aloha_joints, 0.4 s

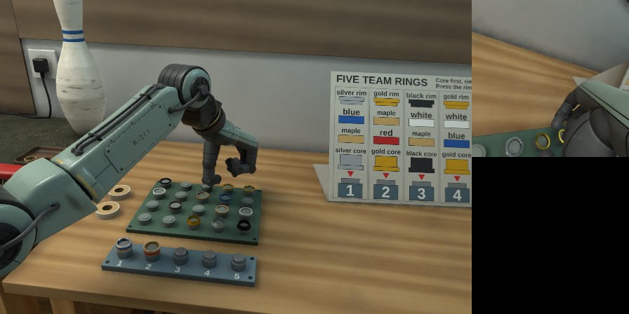R joints 42 22 93 -5 -79 7, 554 -427 44, 0 0 -100, 64 -77 -1, 19, tips 22 29 129, 23 83 131, 8 52 89, -13 48 79. Torso joints 661. Camera -109 -392 414, 90 -7 -42, -6 -100 4
[0.736, 0.390, 1.620, -0.084, -1.375, 0.127, 0.17, 0.022, 0.029, 0.129, 0.023, 0.083, 0.131, 0.008, 0.052, 0.089, -0.013, 0.048, 0.079, 0.661]

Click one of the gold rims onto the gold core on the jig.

[0.735, 0.395, 1.579, -0.086, -1.330, 0.133, 0.17, 0.022, 0.029, 0.129, 0.023, 0.083, 0.131, 0.008, 0.052, 0.089, -0.013, 0.048, 0.079, 0.661]
